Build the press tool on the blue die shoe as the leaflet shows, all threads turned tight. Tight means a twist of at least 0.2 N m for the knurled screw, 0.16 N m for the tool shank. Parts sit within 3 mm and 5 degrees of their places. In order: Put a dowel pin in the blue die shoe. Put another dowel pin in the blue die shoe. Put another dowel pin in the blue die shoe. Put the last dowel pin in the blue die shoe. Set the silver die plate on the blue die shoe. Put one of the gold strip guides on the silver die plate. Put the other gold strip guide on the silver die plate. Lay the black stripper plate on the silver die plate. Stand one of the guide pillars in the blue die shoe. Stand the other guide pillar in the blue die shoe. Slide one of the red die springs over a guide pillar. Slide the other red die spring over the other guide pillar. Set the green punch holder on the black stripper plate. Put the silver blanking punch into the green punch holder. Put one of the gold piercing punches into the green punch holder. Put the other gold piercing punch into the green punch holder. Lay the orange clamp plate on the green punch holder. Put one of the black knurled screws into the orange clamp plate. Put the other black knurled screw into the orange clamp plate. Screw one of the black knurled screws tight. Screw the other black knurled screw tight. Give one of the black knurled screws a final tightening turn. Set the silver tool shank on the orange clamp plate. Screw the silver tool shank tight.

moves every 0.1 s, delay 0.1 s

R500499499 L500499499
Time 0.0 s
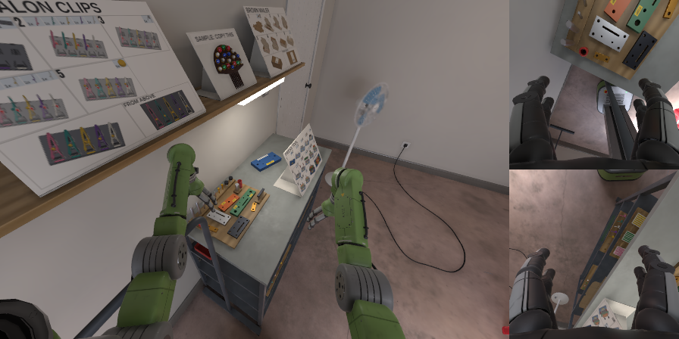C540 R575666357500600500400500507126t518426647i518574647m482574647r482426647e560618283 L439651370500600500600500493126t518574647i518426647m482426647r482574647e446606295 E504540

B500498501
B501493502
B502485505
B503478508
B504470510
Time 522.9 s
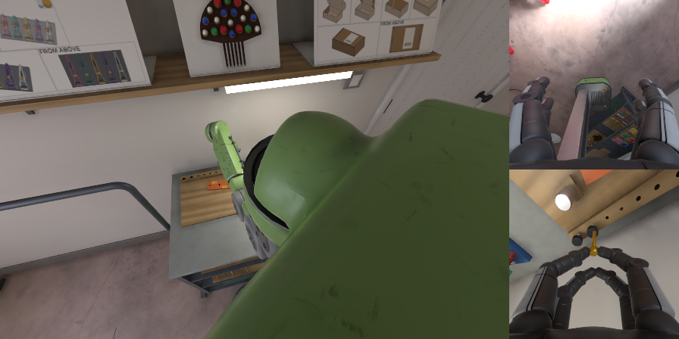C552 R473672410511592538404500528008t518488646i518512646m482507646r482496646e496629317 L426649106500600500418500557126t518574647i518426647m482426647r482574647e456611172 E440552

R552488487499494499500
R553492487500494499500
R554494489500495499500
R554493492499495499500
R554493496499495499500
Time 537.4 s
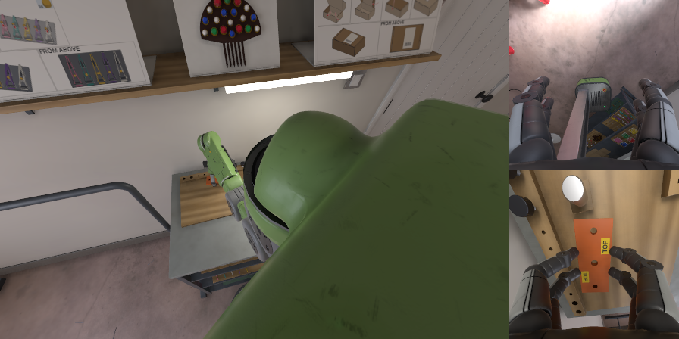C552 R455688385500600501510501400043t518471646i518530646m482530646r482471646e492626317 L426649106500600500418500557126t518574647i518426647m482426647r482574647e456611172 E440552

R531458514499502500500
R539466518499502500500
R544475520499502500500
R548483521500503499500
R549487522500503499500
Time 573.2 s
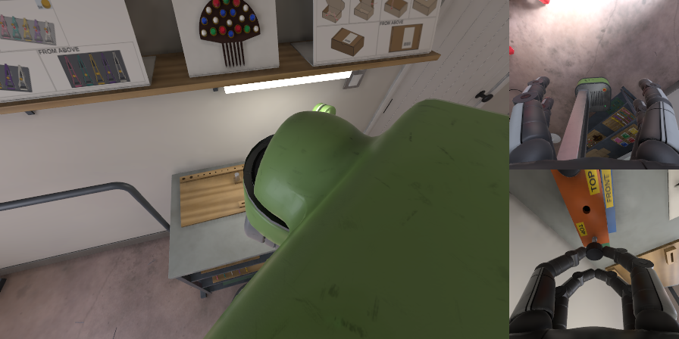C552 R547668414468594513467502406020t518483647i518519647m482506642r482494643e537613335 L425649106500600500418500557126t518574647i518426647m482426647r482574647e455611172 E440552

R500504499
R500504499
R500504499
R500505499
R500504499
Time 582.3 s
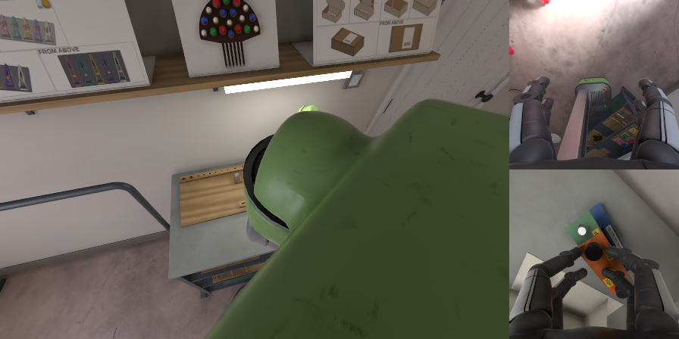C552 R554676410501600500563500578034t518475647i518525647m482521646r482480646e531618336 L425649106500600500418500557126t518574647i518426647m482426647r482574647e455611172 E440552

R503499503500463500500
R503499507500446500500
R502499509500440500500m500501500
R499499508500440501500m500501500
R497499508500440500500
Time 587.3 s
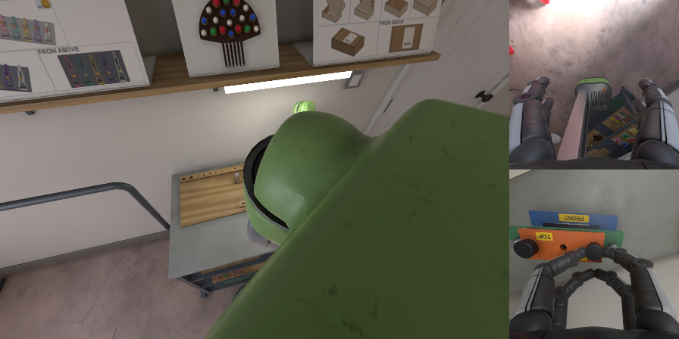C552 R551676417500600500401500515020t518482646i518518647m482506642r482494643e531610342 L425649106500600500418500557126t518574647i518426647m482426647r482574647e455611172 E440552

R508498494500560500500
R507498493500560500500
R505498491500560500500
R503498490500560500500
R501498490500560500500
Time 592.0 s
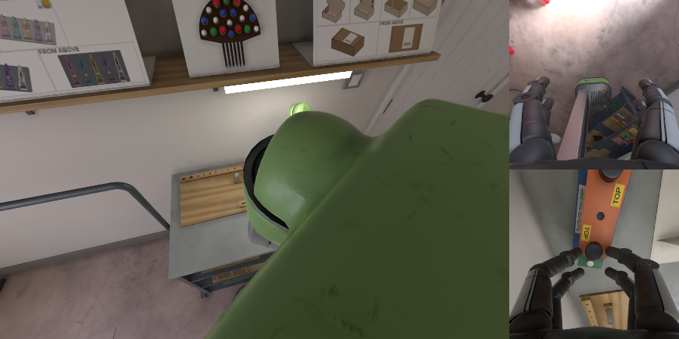C552 R546675411500600500521500402033t518475647i518524646m482525646r482476646e528613337 L425649106500600500418500557126t518574647i518426647m482426647r482574647e455611172 E440552

R506500492500439500500
R508499494500439500500
R509499495500440500500
R509499497499440500500
R509499499499440500500
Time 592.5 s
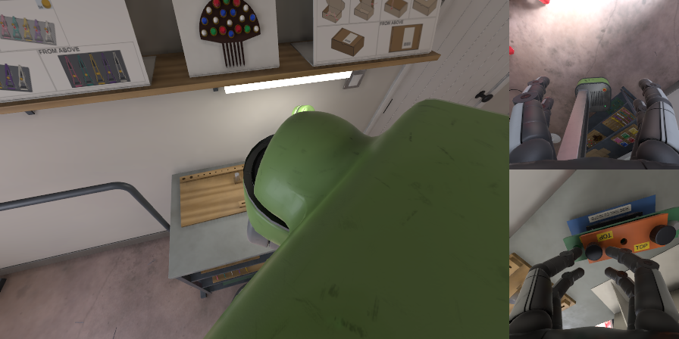C552 R549675408501600500594500465033t518475647i518524646m482525646r482476646e529612334 L425649106500600500418500557126t518574647i518426647m482426647r482574647e455611172 E440552

R507499501500453500500t500507499i500495500m500495500r500505500
R503500500500477500500t500512499i500489500m500490500r500511500
Rt500512499i500489500m500489500r500512500
Rt500499500i500495500m500494500r500505500
R500499499i500501499m500496500r500504500
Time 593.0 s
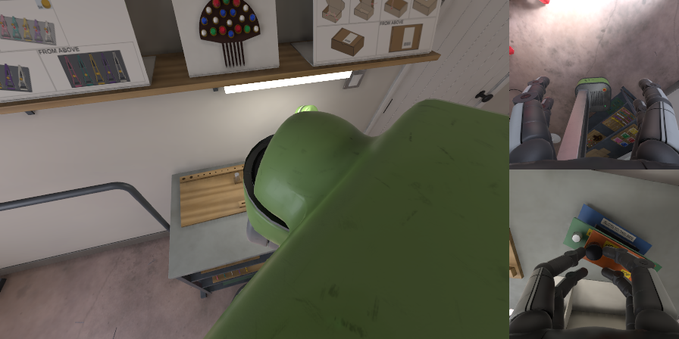C552 R552675408500600500592500540021t518482647i518519647m482517646r482484647e530609335 L425649106500600500418500557126t518574647i518426647m482426647r482574647e455611172 E440552

Rt500505498i500494498m500498499r500503499
Rt500511497i500487495m500491496r500510496
Rt500515495i500480493m500486494r500515493
R498499498500513500500t500515495i500479492m500486494r500514493
R495499498501537500500t500514495m500491496r500509496
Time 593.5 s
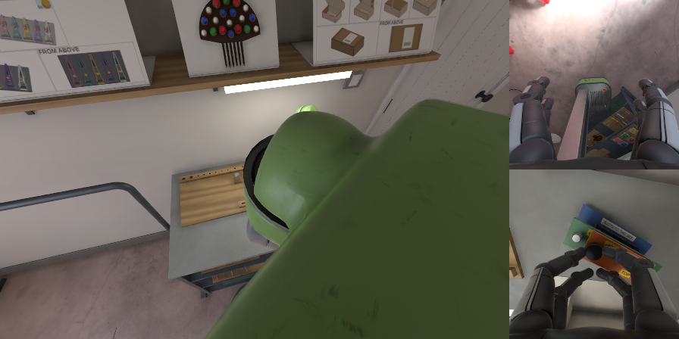C552 R552675408500600500592500539020t518482647i518519647m482508643r482494643e530609334 L425649106500600500418500557126t518574647i518426647m482426647r482574647e455611172 E440552

R492499499501554500500
R491499500500559500500
R491499502500560500500
R492499504500561500500
R494499506500561500500
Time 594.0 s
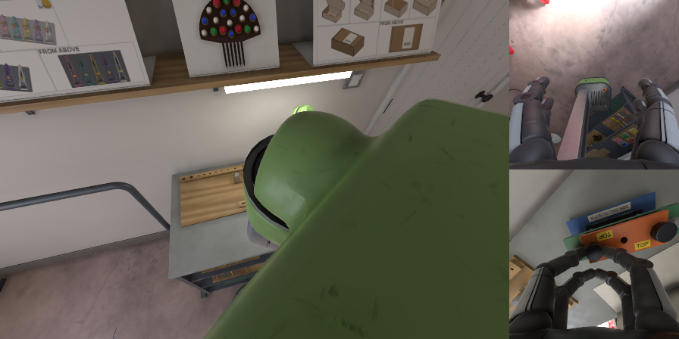C552 R548675409500600500588499452020t518483647i518518647m482507643r482495643e528612334 L425649106500600500418500557126t518574647i518426647m482426647r482574647e455611172 E440552

R495499507500560500500
R497499507501560500500
R499499508501560500500
R501499508500560500500
R503499507500560500500
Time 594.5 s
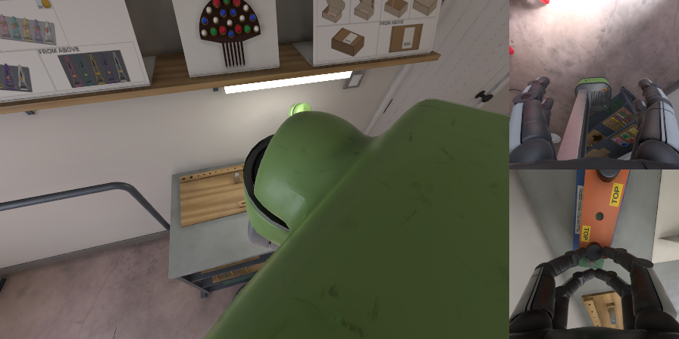C552 R546675413500600500495500400020t518483647i518518647m482507643r482495643e528613338 L425649106500600500418500557126t518574647i518426647m482426647r482574647e455611172 E440552

R505499507500561500500
R506498505500561500500
R507498504500560500500
R508499502500560500500
R509498500501560500500
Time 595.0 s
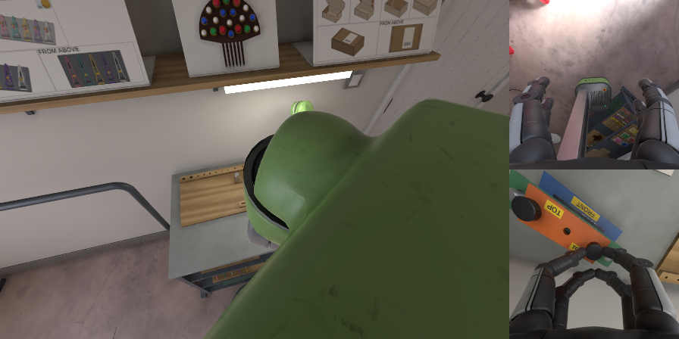C552 R549675416500600499408499460020t518483647i518518647m482507643r482495643e530610342 L425649106500600500418500557126t518574647i518426647m482426647r482574647e455611172 E440552

R509498498501560500500
R509498496500561500500
R508499494499561500500
R506498493500560500500
R505498491500560500500
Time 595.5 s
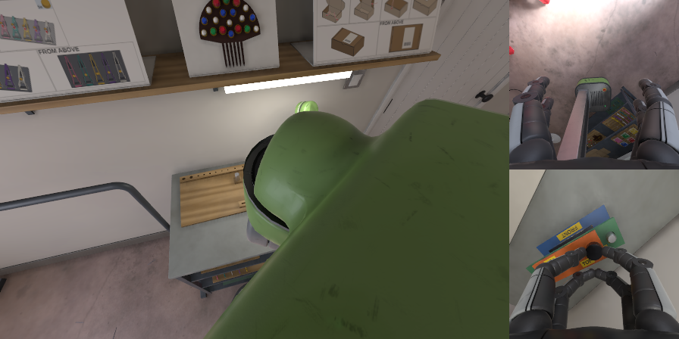C552 R553676416500600500424500565020t518483647i518518647m482507643r482495643e532611342 L425649106500600500418500557126t518574647i518426647m482426647r482574647e455611172 E440552

R503498490500560500500
R501498490500560500500
R499498490500560500500
R497498490500560500500
R497498493500547500500
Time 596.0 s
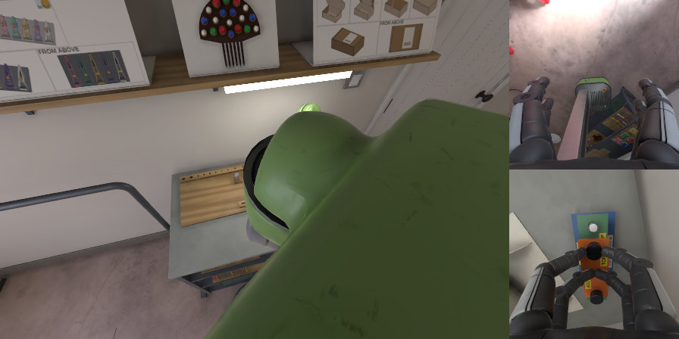C552 R555675411500600500525500597020t518482647i518518647m482507643r482495643e532616337 L425649106500600500418500557126t518574647i518426647m482426647r482574647e455611172 E440552

R498498496500523500500
R499498498500506500500
hold
hold
R500498499
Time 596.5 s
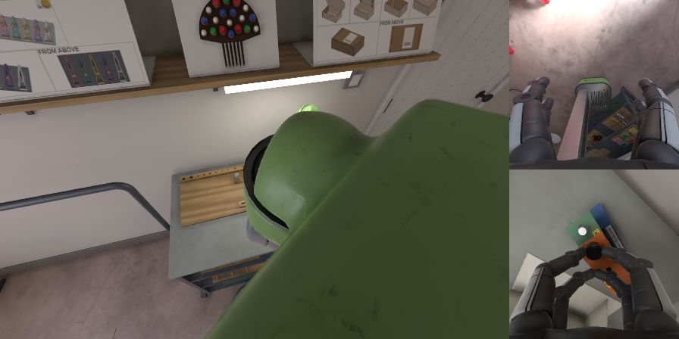C552 R554676409500600500563500578020t518483647i518518647m482507643r482495643e531618336 L425649106500600500418500557126t518574647i518426647m482426647r482574647e455611172 E440552

Ri499481492
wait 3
Rt500507498i500490497m500496499r500504499
Rt500501500i500499500m500499500r500501500
Rt500499500i500501500m500501500r500499500
Rt500499500i500502500m500502500r500498500
Rt500498499i500502499r500498499
Rt500498500i500502500m500503500r500497500
Rt500493499i500506499m500511501r500487501
Rt500495500i500504500m500513502r500486503
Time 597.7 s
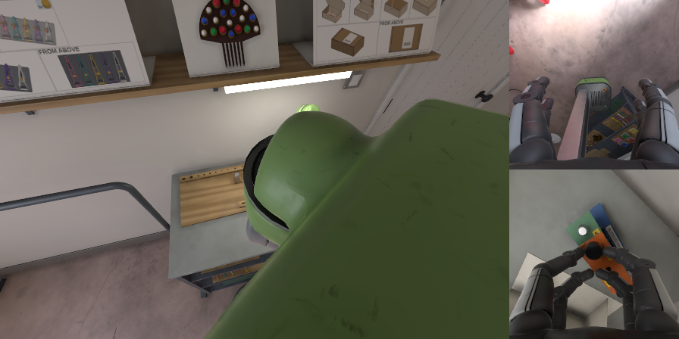C552 R554675410500600500563500578026t518479647i518521647m482510643r482492643e531618336 L425649106500600500418500557126t518574647i518426647m482426647r482574647e455611172 E440552

Rt500497500m500512503r500487503
Rr500492502
R501499501500487500500m500504501
R503499504500463500500
R503499507500446500500
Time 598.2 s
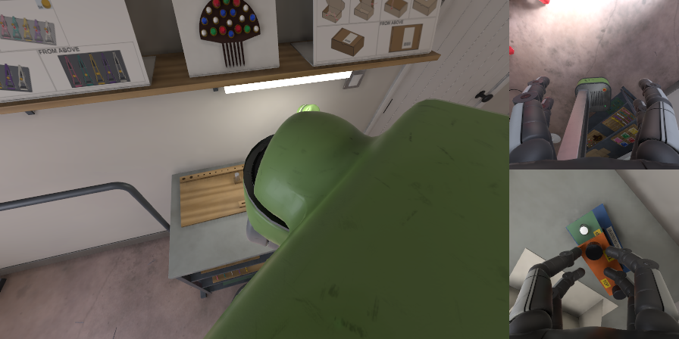C552 R554675410500600500551500586034t518475647i518525647m482523646r482477646e531618336 L425649106500600500418500557126t518574647i518426647m482426647r482574647e455611172 E440552

R502499508500441500500r500499500
R499500508500440500500
R497499508500440500500
R495499507500440500500
R495498506501440500500
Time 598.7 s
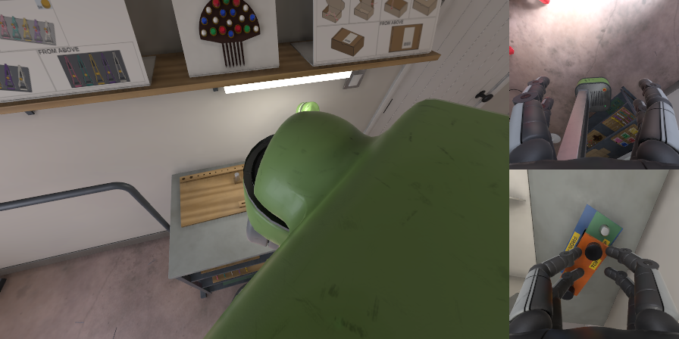C552 R554675415500600500446500584034t518475647i518525647m482524646r482476646e532612341 L425649106500600500418500557126t518574647i518426647m482426647r482574647e455611172 E440552

R493499504500440500500
R492499503500440500500
R491499501500440500500
R490499498500440500500
R491499496500440500500
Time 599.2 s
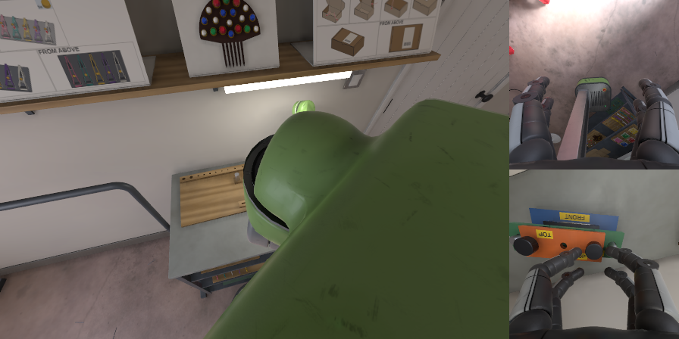C552 R550675417500600500401500489034t518475647i518525647m482524646r482476646e531610343 L425649106500600500418500557126t518574647i518426647m482426647r482574647e455611172 E440552

R492500495500440500500
R493500493500440500500
R494499492500440500500
R496499491500440500500
R498499490500440500500
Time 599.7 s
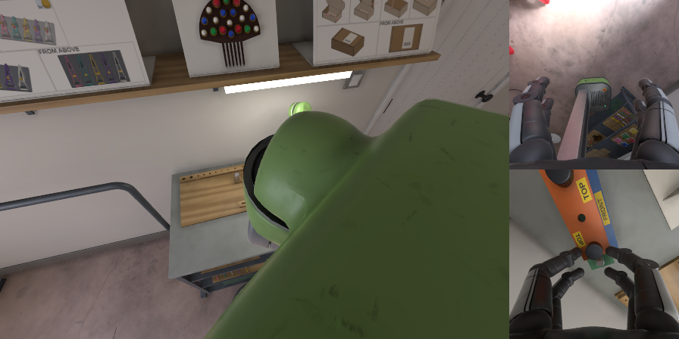C552 R546675414500600500466500406034t518475647i518525647m482524646r482476646e528612340 L425649106500600500418500557126t518574647i518426647m482426647r482574647e455611172 E440552

R500499489500440500500
R503499490500440500500
R505499491500440500500
R506499492500440500500
R507500494500440500500
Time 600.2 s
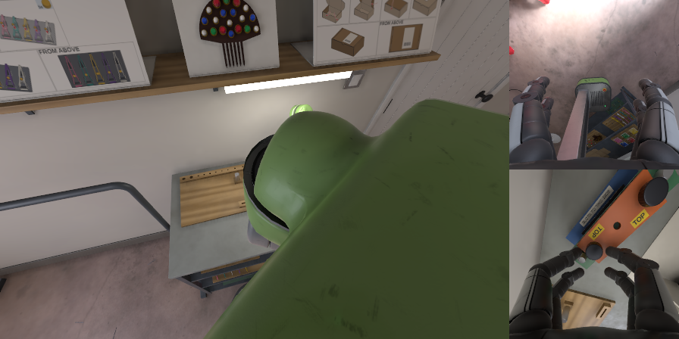C552 R547675409500600501569500428034t518475647i518525647m482524646r482476646e528613335 L425649106500600500418500557126t518574647i518426647m482426647r482574647e455611172 E440552

R508500496500440500500
R509499497500439500500
R509499499500439500500
R507499500500453500500t500507499i500494499m500495500r500505500
R504499500500477500500t500513499i500488499m500489500r500511500
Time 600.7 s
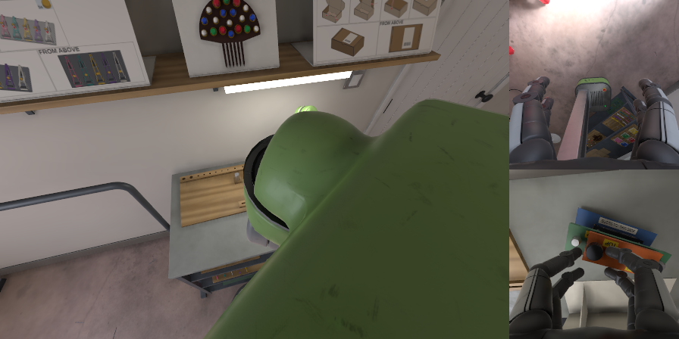C552 R551676408500600500598500520034t518475647i518525647m482524646r482476646e530610334 L425649106500600500418500557126t518574647i518426647m482426647r482574647e455611172 E440552

Ri500488500m500489500r500512500
Rt500502499i500497499m500497499r500503499
Rt500505497i500491496m500495497r500505497
Rt500510495i500485493m500490495r500510495
R498499499500514500500t500511495i500484493m500489495r500511495
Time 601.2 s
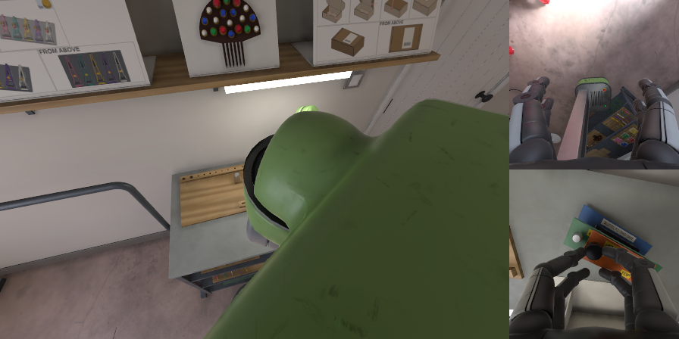C552 R552676408500600500592500540021t518482646i518519646m482514645r482486645e530609334 L425649106500600500418500557126t518574647i518426647m482426647r482574647e455611172 E440552

R494499498500537500500t500513496i500483494m500490496r500510496
R491499498500554500500i500483494
R491498500500560500500t501513496
R491499502500560500500i500482493
R492499504500560500500
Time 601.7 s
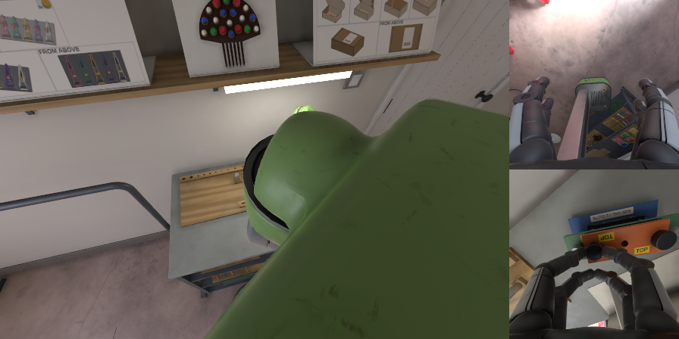C552 R549676408500600500592500462020t518483647i518519646m482506642r482494642e529612334 L425649106500600500418500557126t518574647i518426647m482426647r482574647e455611172 E440552

R494499506500560500500
R495499507500560500500
R497499507500560500500
R499499508500560500500
R501499508500561500500
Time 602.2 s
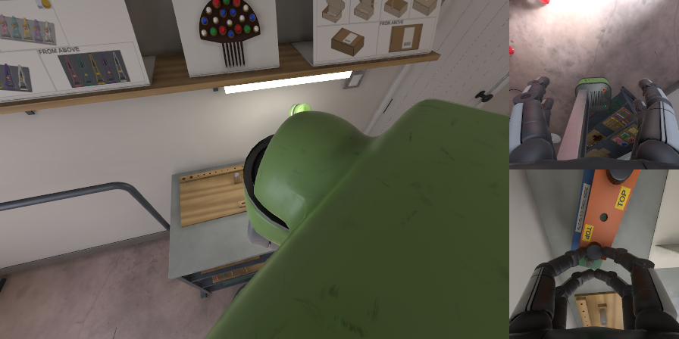C552 R546676412500600500507500400020t519483647i518519646m482506642r482494642e528613337 L425649106500600500418500557126t518574647i518426647m482426647r482574647e455611172 E440552

R503499508500561500500
R504499507500560500500
R506498505500560500500
R507499504500560500500
R508499502500560500500
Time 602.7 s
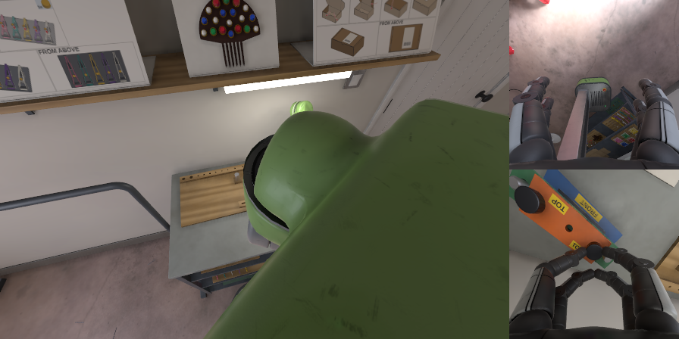C552 R548676416500600500413499450020t519483647i518519646m482506642r482494642e529611341 L425649106500600500418500557126t518574647i518426647m482426647r482574647e455611172 E440552

R508498500500560500500
R509498498500561500500
R508498496500561500500
R507498495500560499500
R506498493500560500500
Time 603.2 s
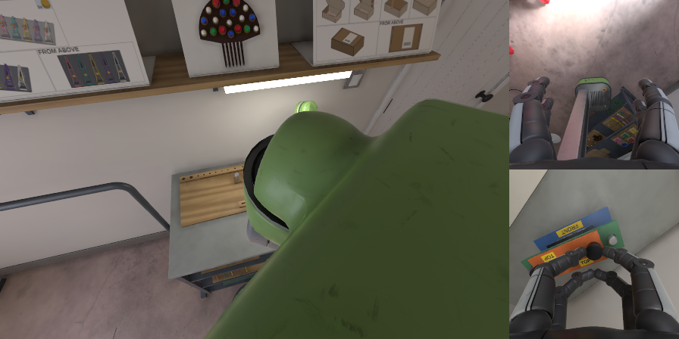C552 R553676416500600500417500556020t519483647i518518646m482506642r482494642e532610342 L425649106500600500418500557126t518574647i518426647m482426647r482574647e455611172 E440552

R505498492500560500500
R503498491500561500500
R501498490500561500500
R499498490500560500500i501482494
R497498491500560500500i501482494
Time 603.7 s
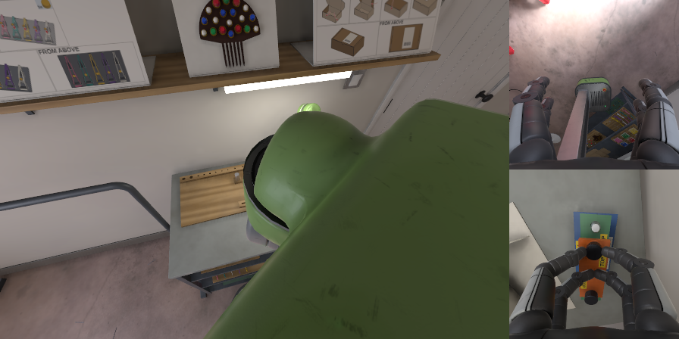C552 R555676412500600500514500599020t519483647i518518646m482506642r482494642e532615339 L425649106500600500418500557126t518574647i518426647m482426647r482574647e455611172 E440552

R496498493500547500500i501482494
R498499496500523500500i501482493
R499499499500506500500i501482493
Ri502482493
Ri502482493
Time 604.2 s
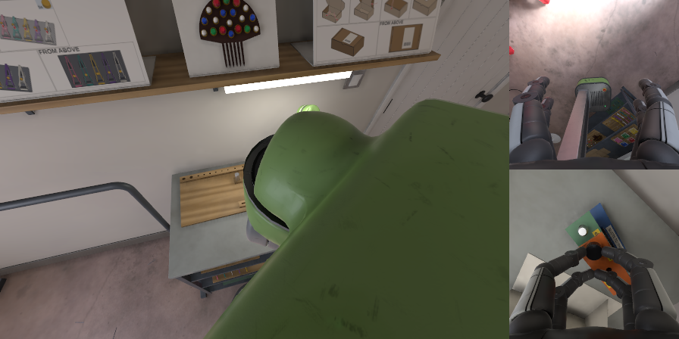C552 R554676410500600500563500578020t519482647i518518647m482506642r482494642e531618336 L425649106500600500418500557126t518574647i518426647m482426647r482574647e455611172 E440552

Ri502482493
Ri502482493
Ri502482493
Ri502482493
Ri502482493
Ri502482493
Ri502482493
Ri502482493
Ri502482493
Rt500507498i501491497m500498500r500502500
Rt500499500i500499500m500499500r500501500
Ri500501500m500501500r500499500
R500499499t500499500i500502500m500502500r500498500
Rt500499500i500502500m500503500r500497500
Rt500498500i500503500m500503500r500497500
Rt500494499i500505500m500510502r500490502
Rt500495499i500504499m500512503r500488503
Rt500497499m500512503r500488503
Rm500508502r500492502
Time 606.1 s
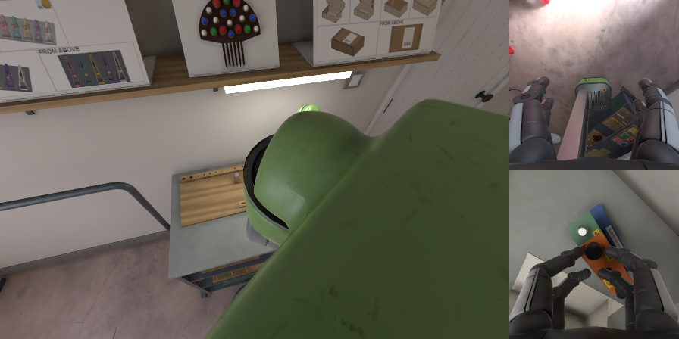C552 R554676410500600500563500578032t518476647i518524647m482515644r482484644e531618336 L425649106500600500418500557126t518574647i518426647m482426647r482574647e455611172 E440552

R501497501501487500500
R503493504501464500500m500503501r500497501
R503491506500447500500
R502490507500442500500
R500491508500441500500i500499500
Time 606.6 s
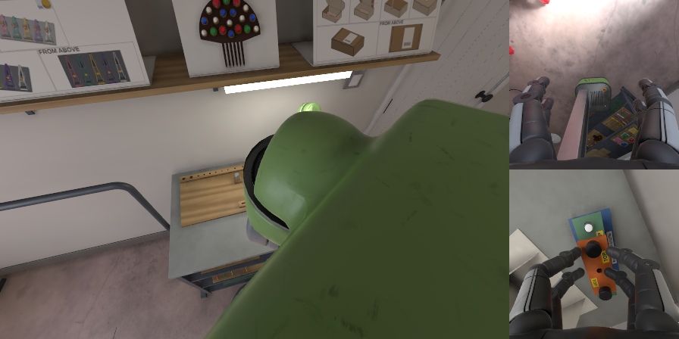C552 R555673412500600500522500597034t518475646i518525646m482524646r482476646e532616338 L425649106500600500418500557126t518574647i518426647m482426647r482574647e455611172 E440552

R498492508500441500500
R498495507500441500500
R501497505500441500500
R505498503500441500500
R507499501500441500500
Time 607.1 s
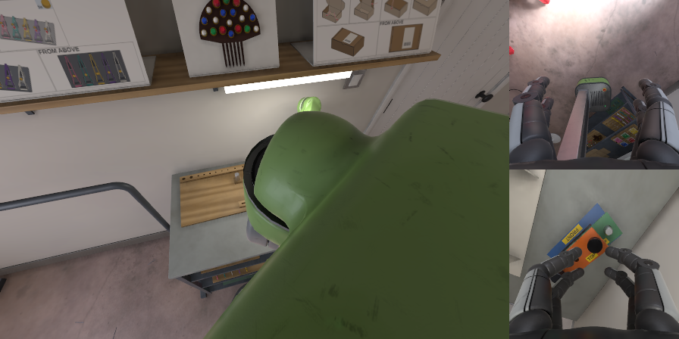C552 R555671416500600500424500565033t518475646i518524646m482524646r482476646e533609342 L425649106500600500418500557126t518574647i518426647m482426647r482574647e455611172 E440552

R510499499501441500500
R512499496501442500500
R514499494500442500500
R515498493500441500500
R515499491500441500500
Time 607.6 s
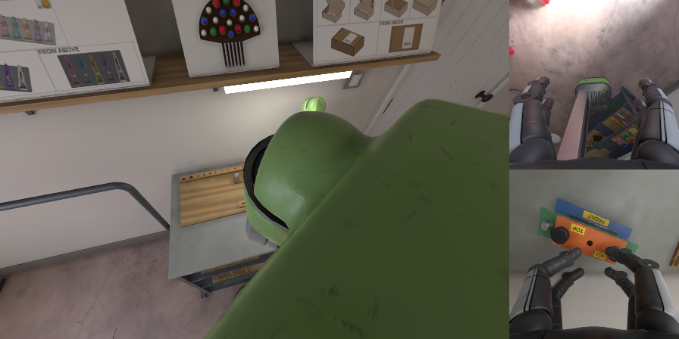C552 R560671415500600500407500462033t518475646i518524646m482524646r482476646e535606342 L425649106500600500418500557126t518574647i518426647m482426647r482574647e455611172 E440552

R515500489500441500500
R515499489500441500500
R514499488500441500500
R512499489501441500500
R508501489500441500500
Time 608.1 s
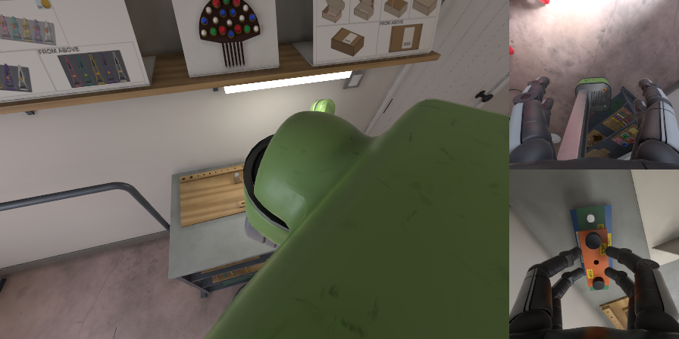C552 R568670410500600499491499400033t518475646i518524646m482524646r482476646e539606339 L425649106500600500418500557126t518574647i518426647m482426647r482574647e455611172 E440552

R506502490500441499500
R506504492500441500500
R506506493500441500500
R507506495500441500500
R508506496500441500500
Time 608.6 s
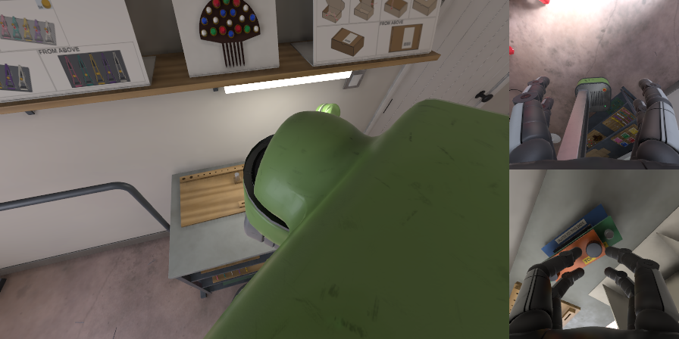C552 R572673406500600500584500446033t518475646i518524646m482524646r482476646e540606336 L425649106500600500418500557126t518574647i518426647m482426647r482574647e455611172 E440552

R509506498500441500500
R507505500501454500500t500505500i500496500m500495500r500505500
R503502500501478500500t500510500i500490500m500489500r500511500
R500499499500494500500t500511500i500489500m500489500r500512500
R500498499t500501499i500498499m500498499r500503499
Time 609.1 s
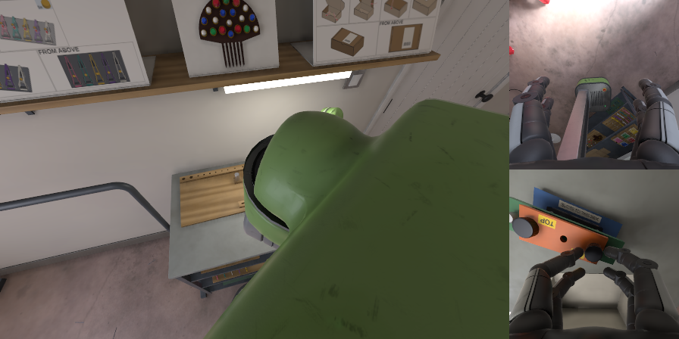C552 R576676405500600501596500528026t518479646i518521646m482521646r482479647e542604336 L425649106500600500418500557126t518574647i518426647m482426647r482574647e455611172 E440552

R500499499t500504498i500493497m500495497r500505497
Rt500508496i500486494m500490495r500509495
R498499499500514500500t500510496i500484494m500488495r500512495
R494498499500538500500t500512496i500483494m500489496r500511496
R491498499500554500500t500513496
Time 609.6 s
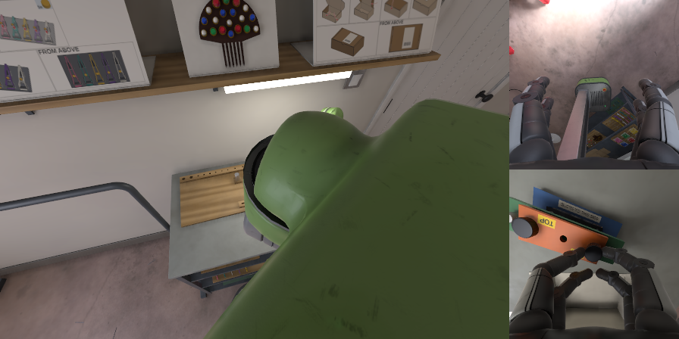C552 R576676405500600500598500522021t518481646i518518646m482508642r482492642e542604336 L425649106500600500418500557126t518574647i518426647m482426647r482574647e455611172 E440552

R490498501500559500500
R491498503500560500500
R493499505500560499500i500483493
R494499506500560499500
R496498507501560500500
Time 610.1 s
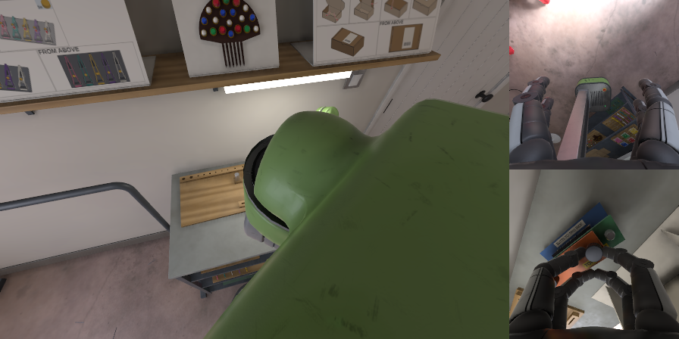C552 R571676407500600499567499425020t518482646i518518646m482506642r482494642e540607337 L425649106500600500418500557126t518574647i518426647m482426647r482574647e455611172 E440552

R498499508501561500500
R500499509500561500500e503492510
R501498508500560500500e503491511
R503498507500560500500e504491508
R505498506500560500500
